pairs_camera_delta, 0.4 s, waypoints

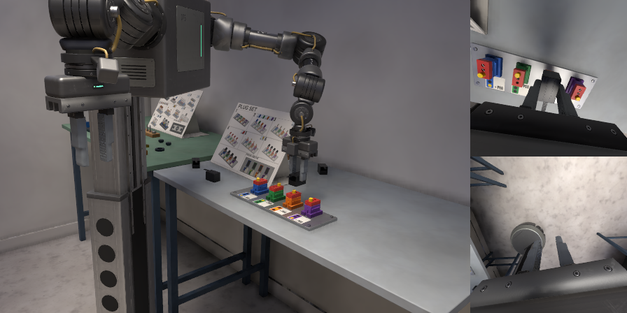R -214 -1 610, -2 96 27, -65 19 -73, 28. L 204 62 1303, -2 96 27, 66 21 -72, 32. Base. Camera 503, 2 -97 -26

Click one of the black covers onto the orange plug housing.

R: position x=+0 y=-1 z=+1 | L: position x=-14 y=+15 z=-17 rotation rx=-0.2 ry=+2.3 rz=+0.7 grip=-10 | base forward=+0 left=+0 turn_left=+0.0
